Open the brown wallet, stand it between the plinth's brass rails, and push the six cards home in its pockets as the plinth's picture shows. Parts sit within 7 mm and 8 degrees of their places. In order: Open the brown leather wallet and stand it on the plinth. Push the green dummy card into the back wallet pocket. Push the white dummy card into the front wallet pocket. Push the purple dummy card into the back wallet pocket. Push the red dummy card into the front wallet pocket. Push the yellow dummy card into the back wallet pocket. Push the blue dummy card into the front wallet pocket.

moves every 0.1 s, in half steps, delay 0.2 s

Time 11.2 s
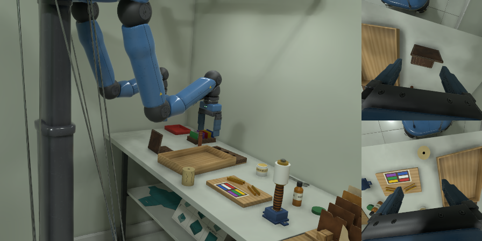C514 R538610655500600500443500582094e483575602 L480620746500600500443500582094e424575691

hold
B502503501
B507512502
B515523504
B522534506
B526542508
R500502514 B529546509
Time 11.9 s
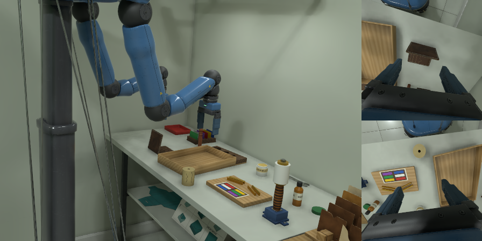C514 R537610662500600501442499582094e483575608 L479619753500600501442499582094e423575697

B530547509
B528545509
B524540508
B520532506
B515523504
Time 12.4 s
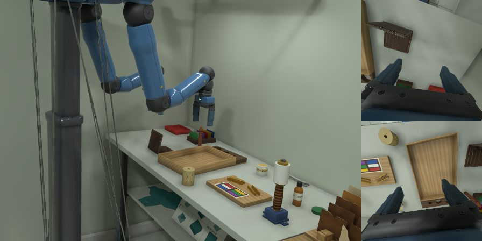C514 R534610699500600500439500580094e482575640 L472621788500600500439500580094e418575727

B508512503
hold
hold
hold
hold
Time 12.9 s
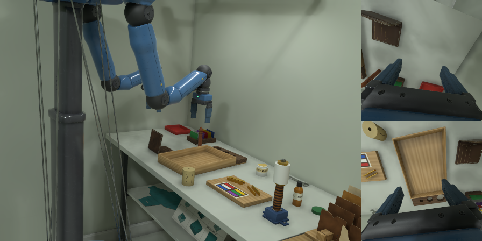C514 R532610710500600500439500579094e481575653 L470621798500600500438500579094e416575740

hold
hold
L499502504
hold
hold
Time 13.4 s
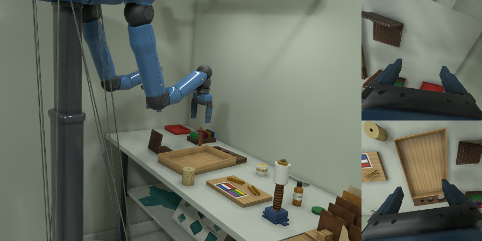C514 R532610710500600500439500579094e481575653 L470621798500600500438500579094e416575740

hold
R489504502505508507460 L488488510505496497500
R480512511507518515460 L475480528512492492500
R473516514509522520460 L460468544518486487500
R471516515511524520460 L448456554521480483500
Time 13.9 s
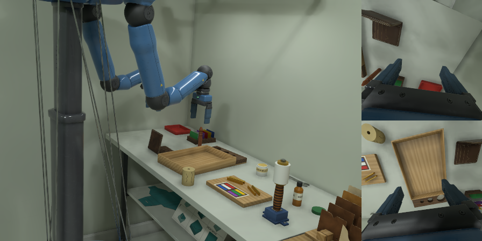C514 R530611710494600503444494583087e481576653 L467618800503600504436498577094e414575739

R469514513512526522472 L441450559523480482500
R469514513512526522500 L442452555525480482500
R471516513512526524500 L456462543521484485500
R471516513510524524500 L470474531514490492500
R473514514510524524500 L485486518507494497500
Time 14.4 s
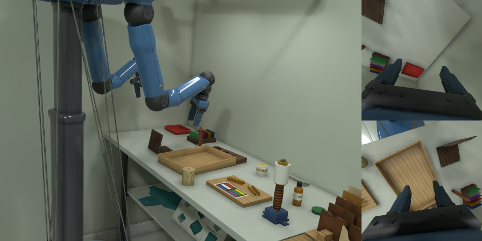C514 R522616715476595517469475592044e480576650 L453606814516595527423495564094e405578734

R473514516510524526500
R471514515509522528500
R473514514509522528500
R474512512509522528500
R474512512507522528500
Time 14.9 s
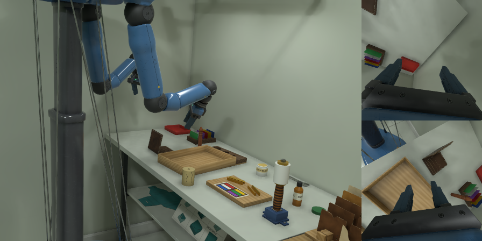C514 R515620718460586531495464593044e479577648 L451604817516594530421494561094e405578734

R473512514505522527500
R473512514505522527500
R476512512505520529500
R476510512503520529500
R476510512501520529500
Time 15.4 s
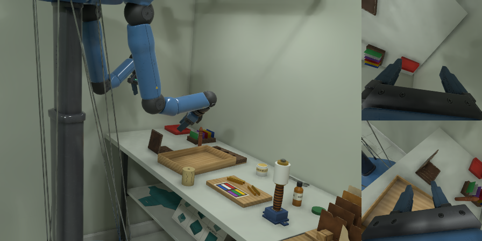C514 R508623722446571546525461589044e477578645 L451604817516594530421494561094e405578734

R478510512501522531500
R478510512501522531500
R478510510501520529500
R478510512499520528500
R480510513497522530500
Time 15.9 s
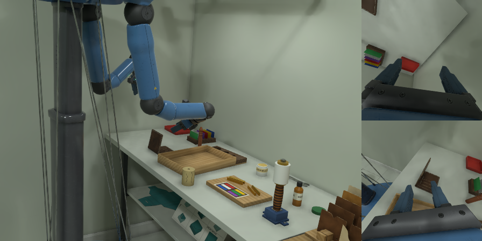C514 R501626725439554558552472581044e476578643 L451604817516594530421494561094e405578734

R480512511497522530500
R480512511497522528500
R480510513497522528500
R480510513497522528500
R480512511495522528500
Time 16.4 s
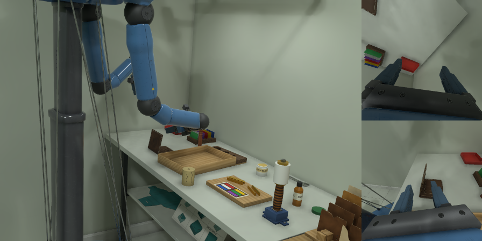C514 R495629729439538570573492568044e473579641 L451604817516594530421494561094e405578734

R482514511495522528500
R481520515496520524500
R481528519495516519500
R480534523498508512500
R484534524
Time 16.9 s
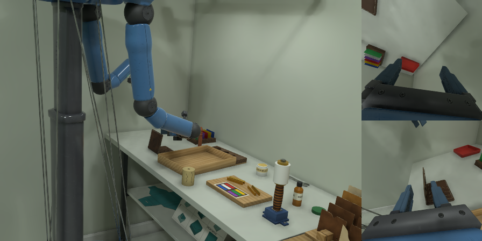C514 R490634732446527580584514552044e470580639 L451604817516594530421494561094e405578734

R489522514500502500500
hold
R500500500
hold
hold
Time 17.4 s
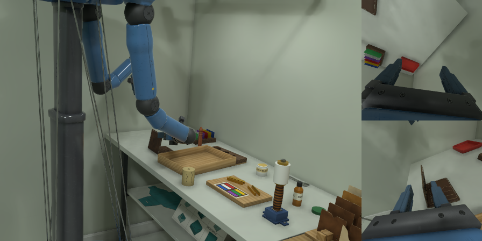C514 R487640736447525581585518550044e472579642 L451604817516594530421494561094e405578734

hold
hold
R500498502
hold
hold
hold
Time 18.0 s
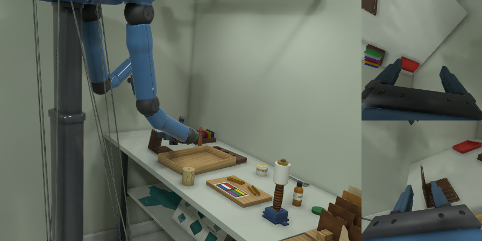C514 R487640737447525581585517550044e472579642 L451604817516594530421494561094e405578734

R495510507
R489522518
R485526526498498500500
R481528527
R481520525
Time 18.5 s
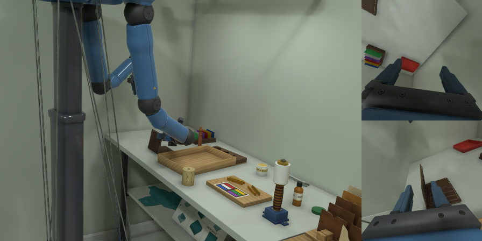C514 R485643739447525581585518550044e473579644 L451604817516594530421494561094e405578734

R484512522
R492504513
hold
hold
R500500498500500500460
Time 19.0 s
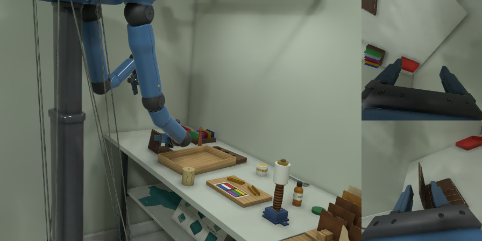C514 R482647745447526580585518550044e477577652 L451604817516594530421494561094e405578734

R500500500500500500460
R500500500500500500460
R498498500500500500460
hold
hold
hold
